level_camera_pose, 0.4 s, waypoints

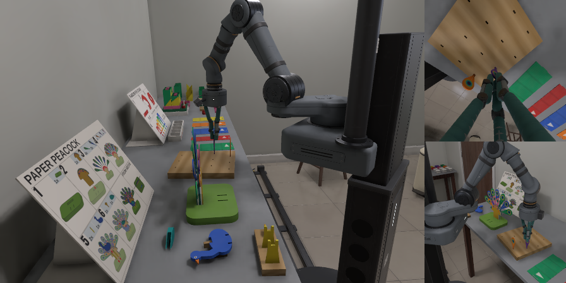R -4 374 1171, -3 100 1, -99 -3 10, 8. Base. Camera 476, -1 32 95, 100 4 0
R499593543497600501401497510008 B500500500

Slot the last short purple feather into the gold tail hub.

R499585538497600496400497509006
